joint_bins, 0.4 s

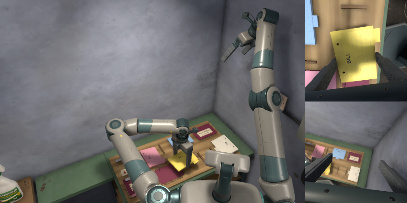R joints 147 -12 129 26 70 107 145, 672 -111 650, 39 34 -86, 59 -80 -4, 128. L joints 100 38 -93 126 -83 88 -142, 475 140 89, 1 0 -100, -77 -63 -1, 102. Torso joints 632. Base. Camera -530 170 1289, 79 9 -61, 8 -100 -5

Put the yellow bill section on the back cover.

127 130 129 123 128 129 131 255 129 161 125 152 125 129 98 184 127 128 128 128
